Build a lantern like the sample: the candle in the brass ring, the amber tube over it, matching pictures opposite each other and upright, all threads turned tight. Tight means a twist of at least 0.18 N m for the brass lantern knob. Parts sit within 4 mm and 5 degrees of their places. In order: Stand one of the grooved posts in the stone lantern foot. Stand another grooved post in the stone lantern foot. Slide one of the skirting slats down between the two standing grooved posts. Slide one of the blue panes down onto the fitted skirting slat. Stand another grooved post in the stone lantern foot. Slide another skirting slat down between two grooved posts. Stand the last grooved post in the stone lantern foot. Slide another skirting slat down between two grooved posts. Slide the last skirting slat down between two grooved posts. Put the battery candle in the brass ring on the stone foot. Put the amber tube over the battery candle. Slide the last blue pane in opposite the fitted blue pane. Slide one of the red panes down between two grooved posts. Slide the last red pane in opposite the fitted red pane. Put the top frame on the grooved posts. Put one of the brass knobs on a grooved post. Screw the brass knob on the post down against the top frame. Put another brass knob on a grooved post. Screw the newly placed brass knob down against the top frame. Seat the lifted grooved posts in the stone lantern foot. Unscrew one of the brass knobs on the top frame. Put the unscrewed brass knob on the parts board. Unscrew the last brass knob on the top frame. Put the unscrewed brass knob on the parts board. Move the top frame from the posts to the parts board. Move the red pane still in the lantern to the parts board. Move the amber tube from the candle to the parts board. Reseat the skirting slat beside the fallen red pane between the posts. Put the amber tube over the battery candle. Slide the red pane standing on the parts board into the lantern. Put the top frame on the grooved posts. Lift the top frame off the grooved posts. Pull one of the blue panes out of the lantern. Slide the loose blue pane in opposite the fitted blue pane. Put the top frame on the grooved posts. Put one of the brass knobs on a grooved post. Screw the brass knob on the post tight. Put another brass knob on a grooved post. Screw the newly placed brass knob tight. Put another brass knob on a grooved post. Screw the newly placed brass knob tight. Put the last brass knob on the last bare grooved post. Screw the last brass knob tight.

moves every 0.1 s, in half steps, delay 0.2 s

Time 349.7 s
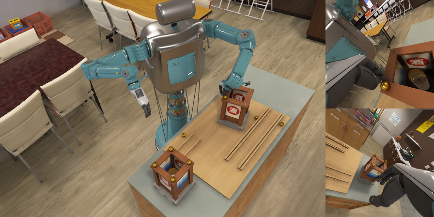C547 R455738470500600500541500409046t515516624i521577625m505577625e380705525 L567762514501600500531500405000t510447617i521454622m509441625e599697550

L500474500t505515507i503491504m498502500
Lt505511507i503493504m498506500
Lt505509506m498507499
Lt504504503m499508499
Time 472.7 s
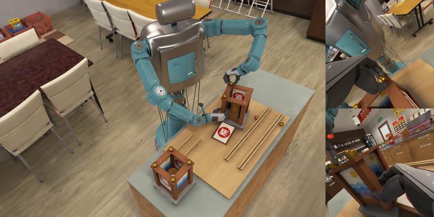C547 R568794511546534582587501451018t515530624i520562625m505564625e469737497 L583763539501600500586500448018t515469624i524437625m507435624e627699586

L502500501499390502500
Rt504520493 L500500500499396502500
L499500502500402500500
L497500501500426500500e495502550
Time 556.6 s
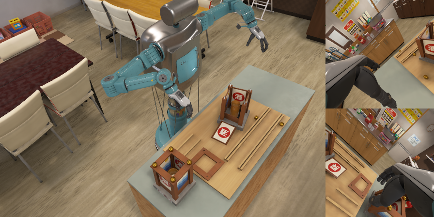C547 R504739463500600500572500430049t515515625i521579625m504579625e415705487 L630738592499600500428500570096t515511623i521397625m504394625e604705681

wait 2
L488506480500512500500t500490501i500505500m500505500
L476514458500526500500t500487501i500511500m500511500
L471516448500532500500t500487501i500510500m500512500
L471516448500532500500t500490501i500506499m500512500
L470516450500532500500i500507499m500512500
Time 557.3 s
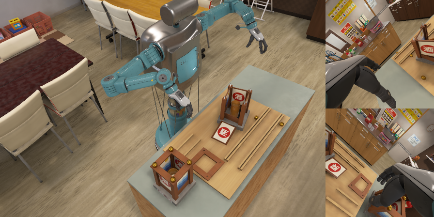C547 R504739463500600500572500430049t515515625i521579625m504579625e415704487 L628740588500600500435500576091t515506624i521402627m504399625e606705679

L470516450500530500500t500497498i500511500m500512500
L470516450500530500500t500493499i500511500m500512500
L470516450498532499500t500490500i500511500m500512500
L470516450498532499500t500489500i500512500m500512500
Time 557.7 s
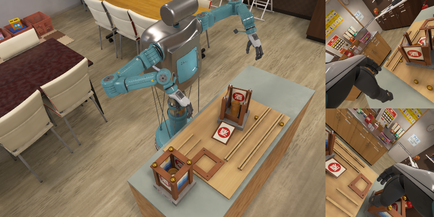C547 R504739463500600500572500430049t515515625i521579625m504579625e415704487 L622743577500600500454499589067t515496625i521414626m504414625e611705671

L470516450500532500500t500489500i500512500m500512500
L472516450500532500500t500490500i500508500m500505500
L472516450498530499500t500490500i500506500m500505500e517500451
L472516450498530499500t500500499i500502500m500502500
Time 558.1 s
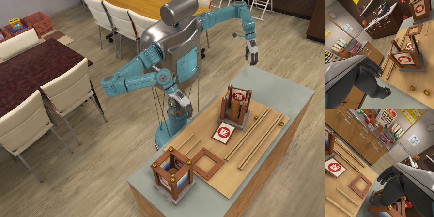C547 R504739463500600500572500430049t515515625i521579625m504579625e415704487 L615746566500600500477500597040t515484625i521428626m504429625e616707662

L470516450500532500500t500495499i500507499m500505499
L470516450500532500500t500496500i500501500m500502500
L470516450500530500500t500496500
L470516450500530500500t500497500i500498500
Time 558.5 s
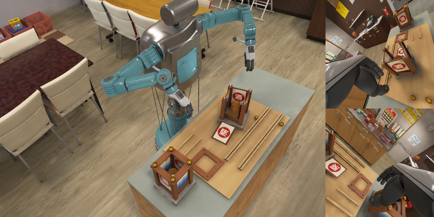C547 R504739463500600500572500430049t515515625i521579625m504579625e415705487 L609750556500600500500500600029t515477624i521434626m504434625e620707651

L470516450498532499500t500495499i500503499m500502499
L472516450498532499500t500498500i501500500m500499500
L472516450501530498500i500499500m500499500
L472524450501530498500
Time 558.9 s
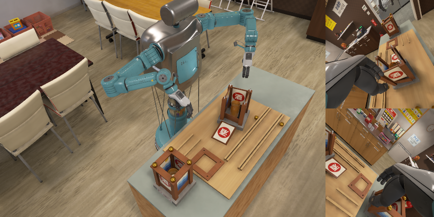C547 R504739463500600500572500430049t515515625i521579625m504579625e415705487 L603753545501600500523500597022t515472624i521435625m504435625e622710639

L473532453500528500500
L480542469500520500500e495516459
L489546483498510499500
L496532494498504499500
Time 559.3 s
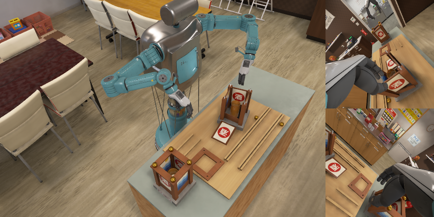C547 R504739463500600500572500430049t515515625i521579625m504579625e415705487 L597759534501600500544499590022t515471624i521434625m504434625e621713625

hold
hold
hold
hold
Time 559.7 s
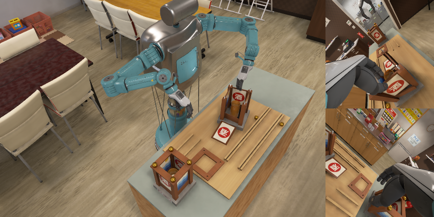C547 R504739463500600500572500430049t515515625i521579625m504579625e415705487 L595765532502600500548500587022t515471624i521434625m504434625e621716622

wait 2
L503512499501500503500
L503524499
L502530501
L500526500
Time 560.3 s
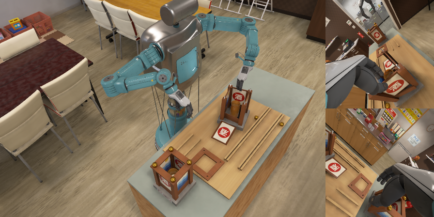C547 R504739463500600500572500430049t515515625i521579625m504579625e415705487 L596767532501600500548500588022t515471624i521434625m504434625e621716622

L500524500
L500524500
L500516500
hold
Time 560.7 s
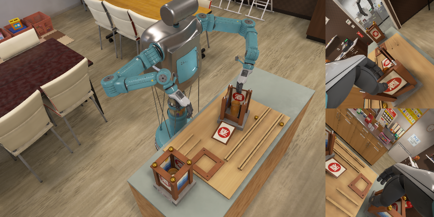C547 R504739463500600500572500430049t515515625i521579625m504579625e415705487 L596772532501600500548500588022t515471624i521434625m504434625e620719622

hold
Lt500498500i500502500m500503500
Lt500496500i500504500m500505500
Li500504500
Lt500496500i500505500m500505500
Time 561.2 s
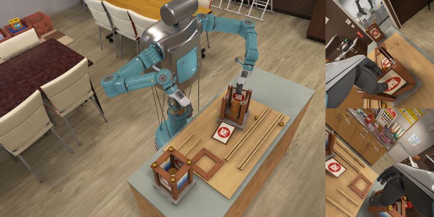C547 R504739463500600500572500430049t515515625i521579625m504579625e415705487 L596774532501600500548500588020t515471624i521435625m504436625e620720622

Lt500497500i500505500m500505500
Lt500497500i500505500m500505500
Lt500497500i500505500m500505500
Lt499497500i500505500m500505500
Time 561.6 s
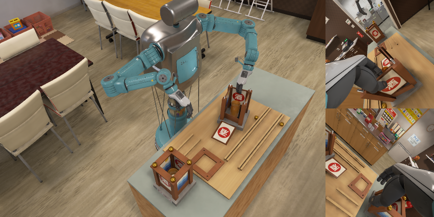C547 R504739463500600500572500430049t515515625i521579625m504579625e415705487 L596774532501600500548500588010t516466624i521441625m504442625e620720622

Lt499496500i500505500m500505500
Lt500496500i500505500m500501500
Lt501494498i500503498m500502498
Lt501488495i499507496m500504497
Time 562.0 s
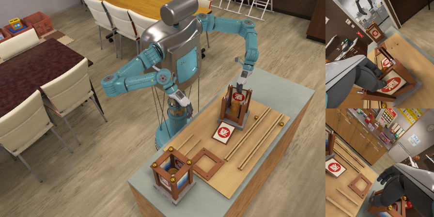C547 R504739463500600500572500430049t515515625i521579625m504579625e415705487 L596774532501600500548500588003t515464625i521446626m504447626e620720622

Lt502482493i499510495m500506497
Lt502484493m500506497
Lt502484494i499511496
hold
Lm501506497
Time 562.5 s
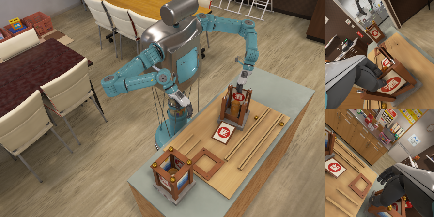C547 R504739463500600500572500430049t515515625i521579625m504579625e415705487 L596774532501600500548500588000t515462623i521447625m504447625e620720622

L500498500
L500488500
L500478500
L500466500
L500456500
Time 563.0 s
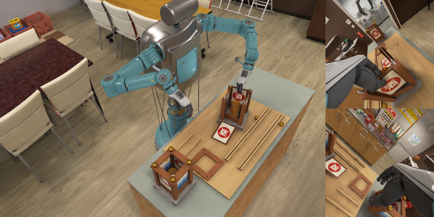C547 R504739463500600500572500430049t515515625i521579625m504579625e415705487 L596772532500600500548500588000t515462624i520447625m505447625e620720622

L500446500
L500440500e503466497
L500436500
L500436500
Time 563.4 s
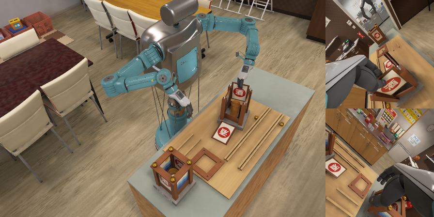C547 R504739463500600500572500430049t515515625i521579625m504579625e415705487 L596762532500600500548500588000t515462624i520447625m505447625e621716622

L501436498
L500436500
L500436500
L500436500
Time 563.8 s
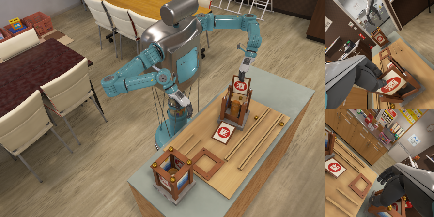C547 R504739463500600500572500430049t515515625i521579625m504579625e415704487 L596749532501600500548500588000t515462624i520447625m505447625e621709622

L500438500
L500446500e498468495
L500466500
L500488500
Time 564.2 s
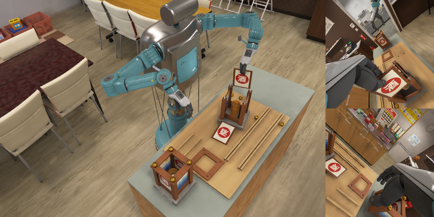C547 R504739463500600500572500430049t515515625i521579625m504579625e415704487 L596735532500600500548500588000t515462624i520447625m505447625e621704621

hold
hold
hold
hold
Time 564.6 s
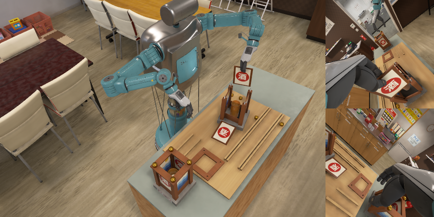C547 R504739463500600500572500430049t515515625i521579625m504579625e415705487 L596732532500600500548500588000t515462624i520447625m505447625e621701620

hold
L531488493499486502500
L562478485499472502500
L579478484497466501500
L582486483497464501500
L585492482498462499500
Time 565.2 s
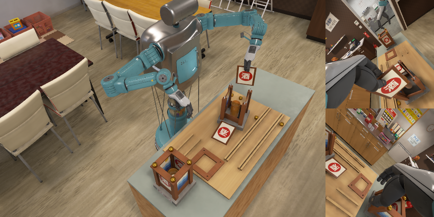C547 R504739463500600500572500430049t515515625i521579625m504579625e415705487 L602730530500600500539500592000t515462624i520447625m505447625e621700620

L583500481498462499500
L576512482498464499500e499498497
L564528484498464499500e500498496
L552542488497464501500
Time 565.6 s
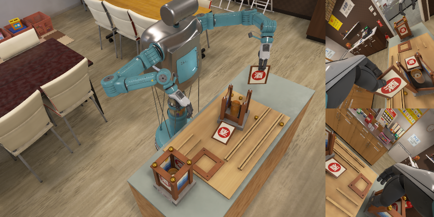C547 R504739463500600500572500430049t515515625i521579625m504579625e415705487 L620728527499600498513502599000t515462624i520447625m505447625e620699620

L542554491497464501500
L537566493498462499500
L531572493498462499500
L524578494497464501500
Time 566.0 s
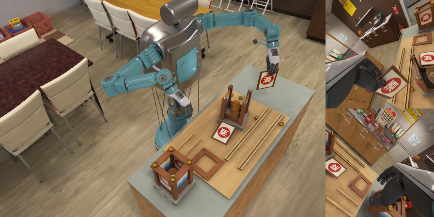C547 R504739463500600500572500430049t515515625i521579625m504579625e415704487 L632737524499600497486503599000t515462624i520447625m505447625e621701620

L519584495497464501500
L517586496498464499500
L517588496498464499500e497530486
L517588496497462501500e495532485
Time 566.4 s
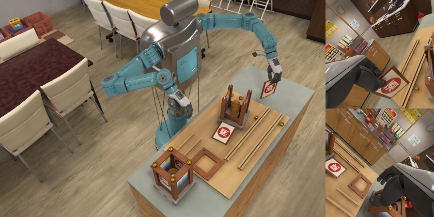C547 R504739463500600500572500430049t515515625i521579625m504579625e415704487 L637753522499600495460504592000t515462624i520447625m505447625e621707619

L516588498497464501500e493538480
L512578498498474499500
L509566499500482500500
L504558500500490500500
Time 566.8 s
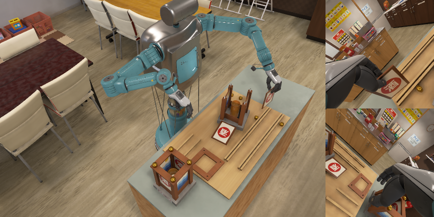C547 R504739463500600500572500430049t515515625i521579625m504579625e415704487 L641770522500600494440505580000t515462624i520447625m505447625e620714616

L503550499
L500530500500498500500t501484494i500511495m500505498
hold
L500500500
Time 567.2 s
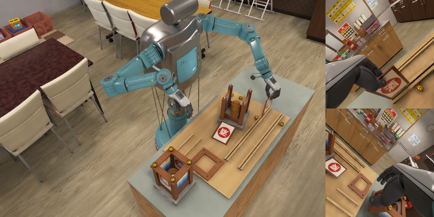C547 R504739463500600500572500430049t515515625i521579625m504579625e415704487 L642785521501600494431505572000t515462624i520447625m505447625e618721613

hold
hold
hold
hold
L497500501501496496500
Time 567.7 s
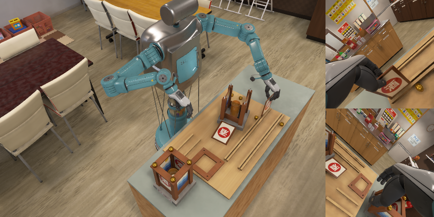C547 R504739463500600500572500430049t515515625i521579625m504579625e415704487 L642786521501600494430505572000t515462624i521447625m504447625e618722613

L496500500503494493500
L496502499
L500504500501498498500
L500504500
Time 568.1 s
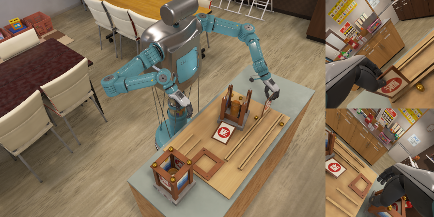C547 R504739463500600500572500430049t515515625i521579625m504579625e415704487 L642786522503600495429506570000t515462624i521447625m504447625e618722612

L500502500
hold
hold
hold
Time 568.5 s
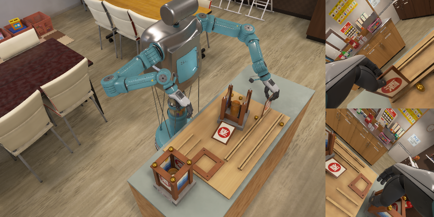C547 R504739463500600500572500430049t515515625i521579625m504579625e415704487 L642787521504600496428506569000t515462624i521447625m504447625e617722612

L500502500
L500506500
L500508500
L500510500
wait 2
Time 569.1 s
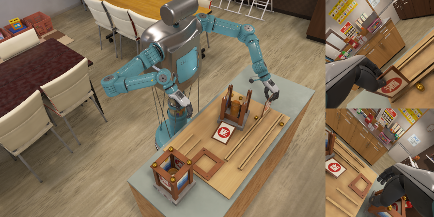C547 R504739463500600500572500430049t515515625i521579625m504579625e415704487 L642788522504600496428506569000t515462624i521447625m504447625e617723612

hold
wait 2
L500506500
L500514500
L500518500
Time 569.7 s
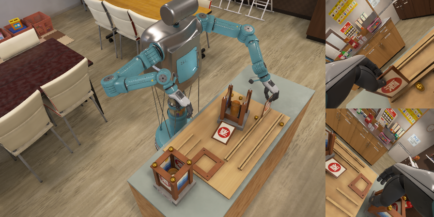C547 R504739463500600500572500430049t515515625i521579625m504579625e415704487 L642789521504600496428506569000t515462624i521447625m504447625e617723612

L500516500
L498510499
hold
hold
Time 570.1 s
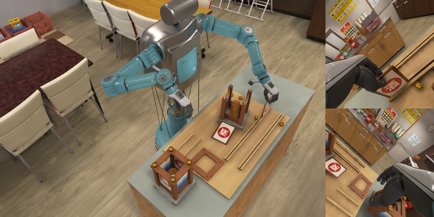C547 R504739463500600500572500430049t515515625i521579625m504579625e415704487 L642792521504600496428506569000t515462624i521447625m504447625e617725611

Lt502488496i500508497m500504498
Lt500496499i500503499m500502499
Lt500501500i500499500m500499500
Lt500501500i499499500
Lt500502500i500498500m500498500
Lt500502500i500498500m500497500
Lt500506500i500493500m500493500
Lt500507500i500492500m500491500
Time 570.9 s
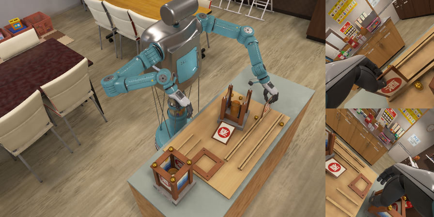C547 R504739463500600500572500430049t515515625i521579625m504579625e415704487 L642792521504600496428506569005t515464624i521445625m504445625e616725611

Lt500504500i500493500
hold
Lm500499500
Li500499500
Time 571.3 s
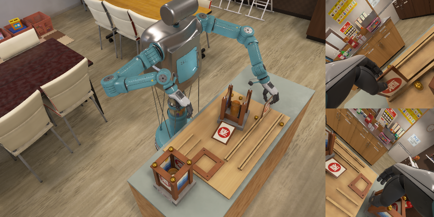C547 R504739463500600500572500430049t515515625i521579625m504579625e415704487 L642793521504600496428506569019t515470624i521437625m504436625e616725611

Lt500501500
hold
hold
hold
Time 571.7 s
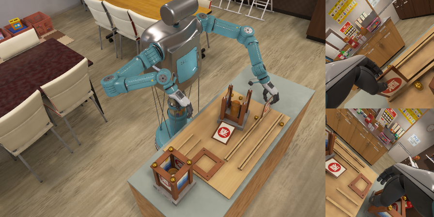C547 R504739463500600500572500430049t515515625i521579625m504579625e415704487 L642792521504600496428506569020t515470624i521436625m504436625e616725611

hold
R526504517500486500500t500495500i500505500m500505500 L502470501e507478505
R551506533500472500500t500489500i500511500m500511500 L500440506e513462516
R567508543500466500500m500510500 L495430535
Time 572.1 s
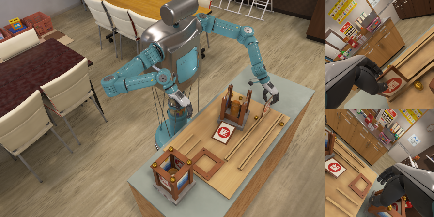C547 R505739463500600500572500431049t515515625i521579625m504579625e415704487 L642792522504600496428506569020t515471624i521436625m504436625e616725611

R568508546500464500500 L490438565
R569508549500462500500 L487442583501500503500
R568508546501462498500 L485442587
R569510544501464498500 L485444587503500503500
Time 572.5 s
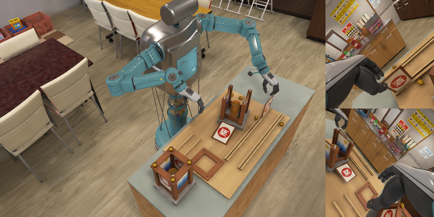C547 R517740471499600500586501449069t515505625i521589626m504589626e423699482 L641779528505600495428507569021t515471624i521436625m504436625e620718620

R569512544500464500500e564470478 L485446587
R569512544500462500500 L487446587
R567512543501462498500 L486444589503500503500
R567512543501464498500 L485444588e481470587
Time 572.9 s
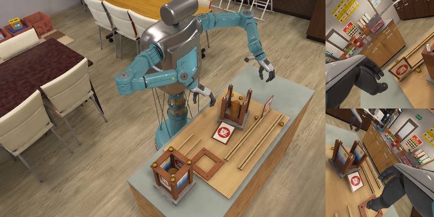C547 R534743482499600500597501477071t515504625i521589625m504589625e436693476 L637766549503600496428505569021t515471624i521436625m504436625e621712639

R567512543501464498500 L485444587
R565514543501464498500 L487444587503500503500
R565518543500464500500 L487446587
R565518543500462500500 L485444587504502501500
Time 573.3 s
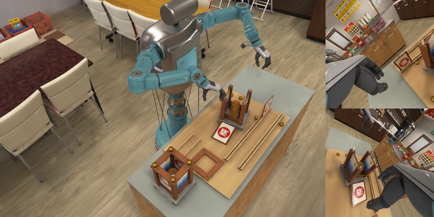C547 R548746492500600500600500505071t515504625i521589625m504589625e452690473 L634754568502600497428504569021t515471624i521436625m504436625e618706658

R563520542501462498500 L486444585504502501500
R561522541499464497500e576512504 L487452577503500503500e474496539
R561524541498464499500e578516509 L491462561e465502546
R560528539500464500500e579528512 L497478535
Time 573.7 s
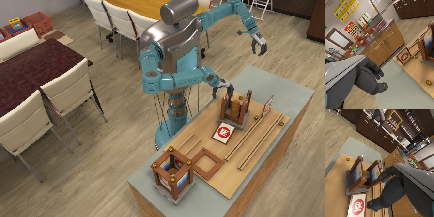C547 R562750501500600500595500532071t515504625i521589625m504589625e469692472 L631742586501600499428501570021t515471624i521436625m504436625e609705674

R558530538501462498500e578536515 L499492513
R555538535501462498500e570538519
R552546531500464500500e572546524
R546556531500464500500e571556528
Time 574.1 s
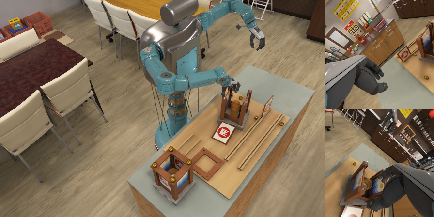C547 R574756509500600500582500557071t515504625i521589625m504589625e485697475 L630738592500600499428501570021t515471624i521436625m504436625e604705681

R543562528498464499500e565556532
R540568524499466497500e561554537
R536572523501468498500
R524570516500478500500
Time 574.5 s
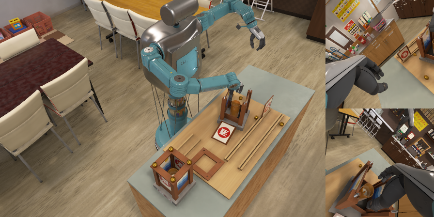C547 R584768516500600500564500577071t515504625i521589625m504589625e500708481 L630738592500600499428500570021t515471624i521436625m504436625e604705681

R512562509498488499500
R504538501
hold
hold
